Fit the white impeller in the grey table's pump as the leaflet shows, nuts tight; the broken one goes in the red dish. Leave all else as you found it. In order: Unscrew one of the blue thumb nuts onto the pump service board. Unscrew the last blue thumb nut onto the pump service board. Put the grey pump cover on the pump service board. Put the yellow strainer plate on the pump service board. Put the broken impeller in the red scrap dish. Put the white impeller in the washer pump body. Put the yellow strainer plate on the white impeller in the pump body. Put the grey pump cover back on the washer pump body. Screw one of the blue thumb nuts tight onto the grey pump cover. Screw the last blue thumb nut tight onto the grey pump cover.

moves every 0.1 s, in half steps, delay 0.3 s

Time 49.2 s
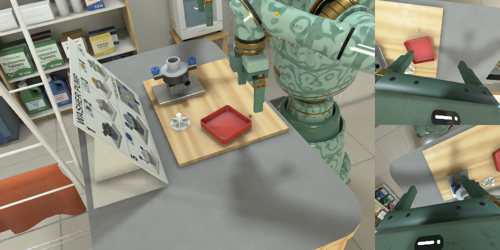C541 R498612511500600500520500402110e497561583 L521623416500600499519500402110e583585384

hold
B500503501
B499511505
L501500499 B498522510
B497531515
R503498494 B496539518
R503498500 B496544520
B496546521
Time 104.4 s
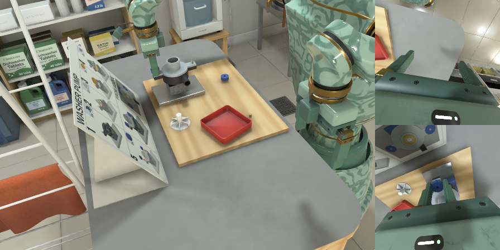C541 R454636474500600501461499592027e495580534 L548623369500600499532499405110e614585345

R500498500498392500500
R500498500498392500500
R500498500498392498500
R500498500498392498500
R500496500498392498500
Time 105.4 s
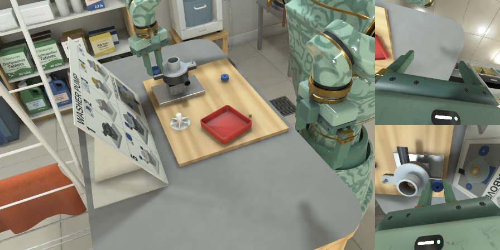C541 R454636474500600500433500426027e496577534 L548623369500600499532499405110e615585345

R500496500498410500500
R500496500498428500500
R500496500498458500500
R500496500498484500500
hold
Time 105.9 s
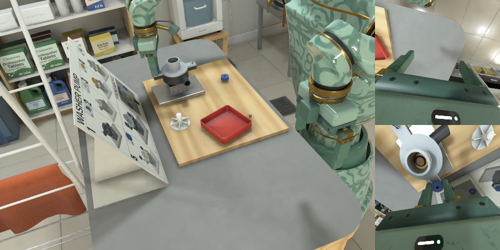C541 R454636474500600500513500401027e496576534 L548623369500600499532500405110e615585345

hold
R500496500498502500511
hold
hold
hold
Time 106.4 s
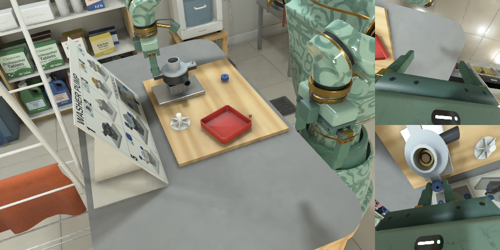C541 R454636474500600500521500402035e496576533 L548623369500600499532500405110e615585345

R502500500500504500500
R502500500500528500500
R502500502500556500500
R502500502500582500500
R500498500500598500500
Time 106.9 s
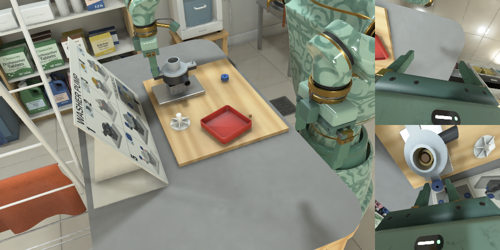C541 R454636474500600500512500401038e496576534 L548623369500600499532500405110e614585345

R500498500502604500500
R502500500502606500500
R502500500500606500500
R500498502500606500500
R500498502500606500500
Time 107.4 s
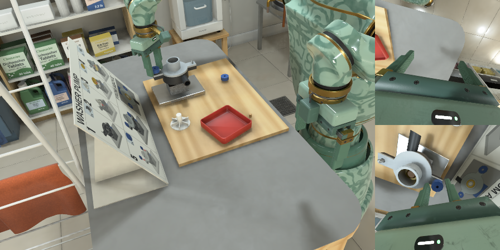C541 R454636474500600500431500428038e496577534 L548623369500600499532500405110e615585345

R502498500500606500500
R502500500500606500500
R500500502500606500500
R500500500502606500500
R502498500502606500500
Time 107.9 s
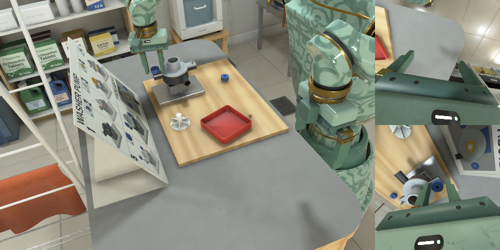C541 R454636474500600500402500518038e495578534 L548623369500600499532500405110e615585345

R502498500500604500500
R500498502500604500500
R500498500500606500500
R502500500502606500500
R502500500502606500500
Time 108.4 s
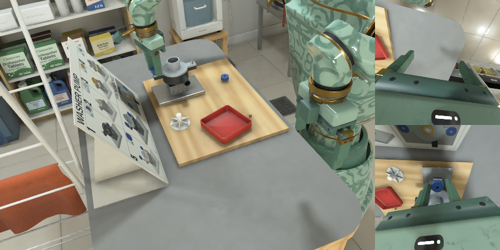C541 R454636475500600500460500592038e495580535 L548623369500600499532499405110e615585345

R502500500500606500500
R500498500500606500500
R500498502500606500500
R502498500502606500500
R502500500502606498500e498514500
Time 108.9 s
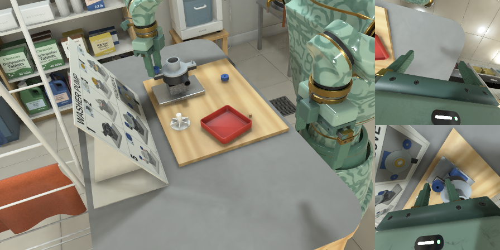C541 R454636474500600500555500583038e495581535 L548623369500600499532499405110e614585345

R500500500500606500500
R500500502500606500500
R502500502500604500500
R502500500500602500500
R502498500500590500500
